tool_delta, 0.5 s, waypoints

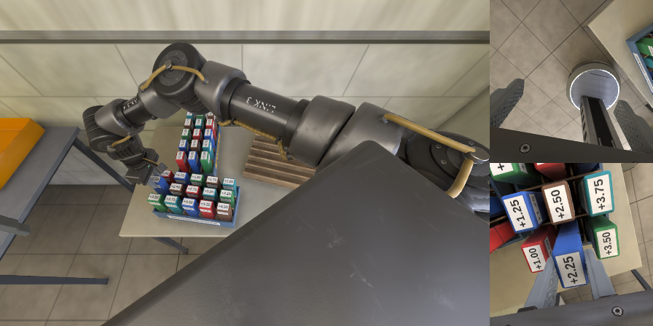R -319 602 312, 1 100 0, -14 0 -99, 31. L -487 384 56, 0 100 0, 82 0 57, 110. Base. Head -35 57. Camera 1621, 0 84 54, 100 0 0

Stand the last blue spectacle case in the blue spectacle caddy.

R500500546500500500494 L500500500 B500500500
